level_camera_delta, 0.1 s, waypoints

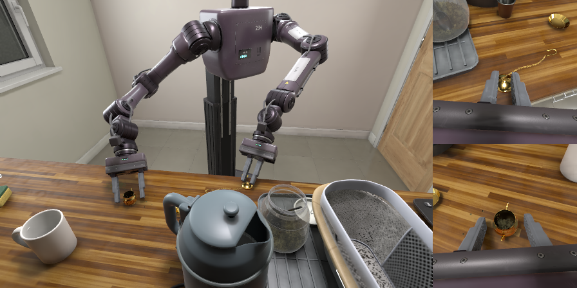R -264 476 465, 19 62 -76, -97 0 -24, 58. L 85 470 522, -39 61 -69, -87 0 49, 18. Camera 495, -2 54 84, 100 3 0

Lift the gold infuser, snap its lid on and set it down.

R500501499500500499460 L499501500500502500482
